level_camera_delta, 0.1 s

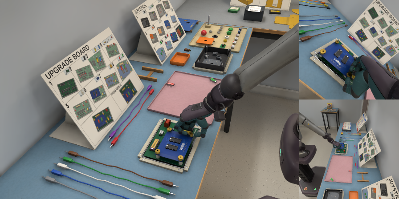R 122 664 728, 1 100 1, -96 1 27, 11, tips 18 28 106, 17 65 108, 6 44 74, -10 40 65, -21 39 60. Base. Camera 693, -2 57 82, 100 3 0

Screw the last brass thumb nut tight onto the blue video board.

R500500500499485501501t500500500i500500500m500500500r500500500l500500500 B500500500
